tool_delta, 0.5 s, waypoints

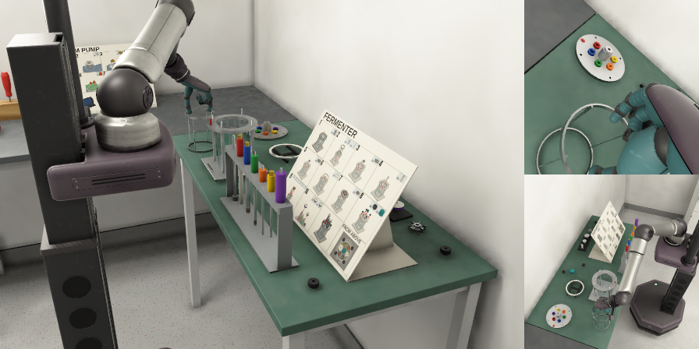R -224 563 1713, -1 100 0, 92 0 39, 36, tips 15 12 124, 16 82 125, 6 43 75, -10 40 66, -21 39 59. Base. Camera 711, 0 43 90, 100 0 0

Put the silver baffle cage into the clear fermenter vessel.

R500501510500500500529t500480500i500519500m500500500r500500500l500500500 B500500500
